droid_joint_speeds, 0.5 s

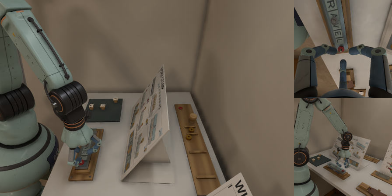R joints 38 -1 135 8 40 5, 218 -183 80, -5 1 -100, 66 -75 -4, 33, tips 0 -25 133, 21 12 132, -21 13 132. Torso joints 222. Base. Camera 370 -625 618, 14 81 -58, 99 -17 1

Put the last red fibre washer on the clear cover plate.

[-0.47, -0.13, -0.45, -0.11, 0.53, 0.59, 0.77, 0.000, 0.000, 0.000, 0.000, 0.000, 0.000, 0.000, 0.000, 0.000, 0.000, 0.000, 0.000, 0.000]
